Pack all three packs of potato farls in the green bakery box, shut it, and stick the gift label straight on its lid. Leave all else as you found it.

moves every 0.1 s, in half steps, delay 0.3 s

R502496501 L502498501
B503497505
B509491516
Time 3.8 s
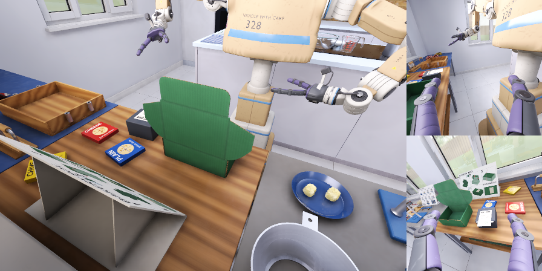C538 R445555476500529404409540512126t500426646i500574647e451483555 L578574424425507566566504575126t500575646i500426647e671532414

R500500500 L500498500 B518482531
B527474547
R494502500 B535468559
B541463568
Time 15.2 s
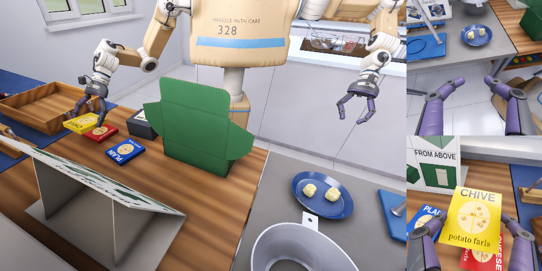C538 R394602399475570433406500534095t500443646i500555648e432574492 L639595401461570440416500555036t500527646i500475646e682513486

R505498493500498500500 B500500497
R506498489 B501501494
R507498487500496500500 B501501492
R508496484500496500500 B500501491
R509496482498496499500 B500501489
R511498481498494499500 B501502487
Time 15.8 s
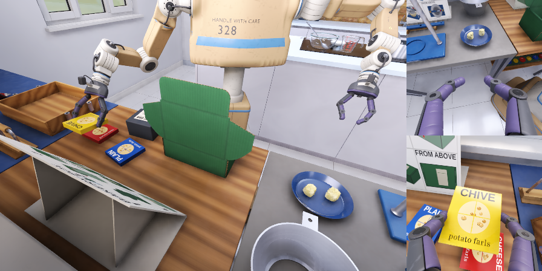C538 R395602399475570433406500534095t500443646i500555648e432574492 L638595400460570440417500556036t500527646i500475646e682513485

R513498475500494500500 B501502486
R515496469500494500500 B501502484
R517496470500494500500 B501502482
R518496468500492500500 B501503481
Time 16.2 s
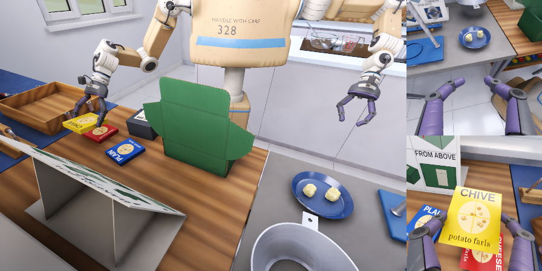C538 R394602399476569432406500534095t500443646i500555648e432574492 L636595396458570442419500558036t500527646i500475646e683513480

R519496464500492500500 B501503480
R520498462498490499500 B501503479
R520498460498490499500 B501503478
R521496459500490500500 B501503477
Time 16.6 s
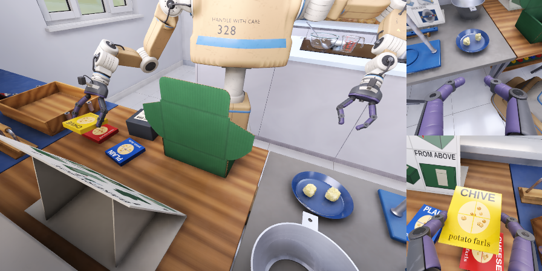C538 R394602399475570433406500534095t500443646i500555648e432574492 L632595391455570444422500562036t500527646i500475646e683513472

R522496457500490500500 B501503476
R523496457500490500500 B501503476
R523496457498492499500 B501503476
R524496455498490499500 B501503475
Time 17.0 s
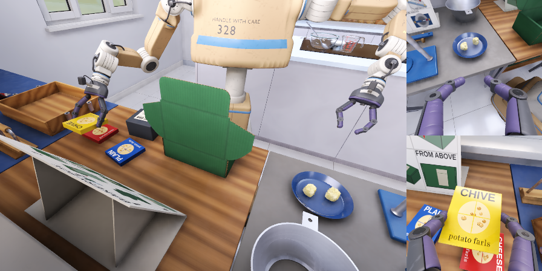C538 R395602399476570432406500533095t500443646i500555648e432574492 L627595385452570447426500567036t500527646i500475646e684513463

R524496455500490500500 B501503474
R522496455500490500500 B501503475
R522498457500490500500 B501503476
R523498457500490500500 B501503476
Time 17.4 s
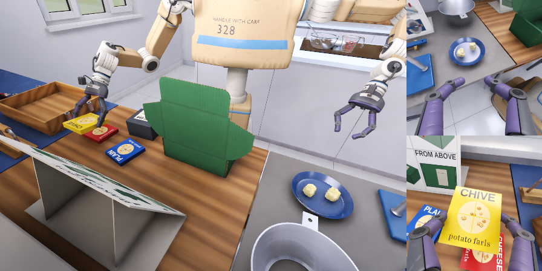C538 R395602399476570432406500534095t500443646i500555648e434574492 L621595378448570451431500572036t500527646i500475646e683513452

R523496457500490500500 B502503475
R523496459498490499500 B502503477
R520496460498492499500 B501503478
R520496462498492499500 B501503478
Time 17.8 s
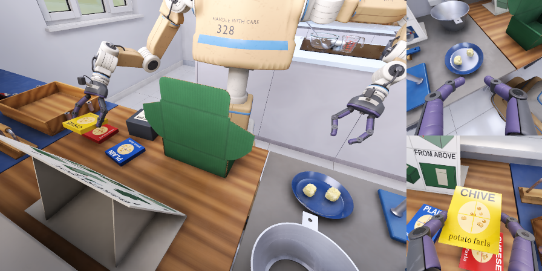C538 R394602399476570433406500534095t500443646i500555648e435574492 L615595372445570455437500577036t500527646i500475646e682513441

R521496465500492500500 B501503479
R518496466500492500500 B501503481
R516496467499492502500 B501502482
R514498471500492500500 B501502483
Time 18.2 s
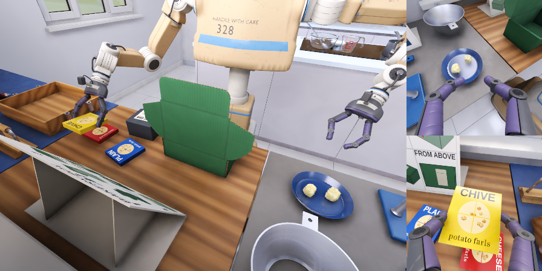C538 R394602399476570432406500534095t500443646i500555648e436573492 L608595367442570458442500581036t500527646i500475646e680513431

R513496475498494499500 B500502485
R514496479498496499500 B500502487
R512496483500496500500 B501502488
R510496484500496500500 B501501490
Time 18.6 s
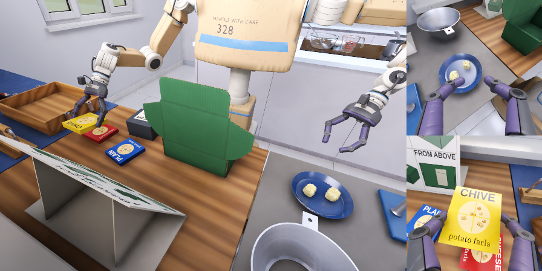C538 R394602399476570433406500534095t500443646i500555648e437572492 L603595363440570462446500584036t500527646i500475646e678513423

R507496486500496500500 B500501492
R503498491 B500501494
R503498497 B500501496
R503496499
